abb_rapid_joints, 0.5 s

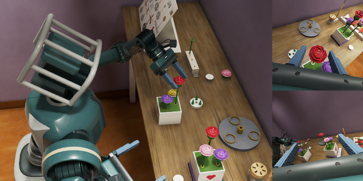R joints 10 57 74 143 -70 83 30, 268 -308 1139, 87 50 -7, 47 -85 -22, 110. L joints 61 41 -28 125 -108 89 21, 464 123 1007, 57 -54 -63, -68 -73 1, 62. Torso joints 243. Base. Camera 166 -817 1944, 9 69 -71, 99 -13 0
T_ROB_R: MoveAbsJ [9.5,56.5,73.9,143.3,-70.1,83.2,30.2], vmax, fine, tool0;
T_ROB_R: g_MoveTo 110.0;
T_ROB_L: MoveAbsJ [61.4,41.5,-27.9,124.7,-107.8,89.0,21.2], vmax, fine, tool0;
T_ROB_L: g_MoveTo 61.8;
Set_torso [243.0];
Set_base [0.0,0.0,0.0];

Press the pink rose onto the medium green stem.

T_ROB_R: MoveAbsJ [9.5,56.5,73.9,143.2,-70.2,83.2,30.2], vmax, fine, tool0;
T_ROB_L: MoveAbsJ [66.3,47.6,-21.5,120.3,-102.1,92.9,20.2], vmax, fine, tool0;
T_ROB_L: g_MoveTo 71.8;
Set_base [-0.2,-0.2,0.0];
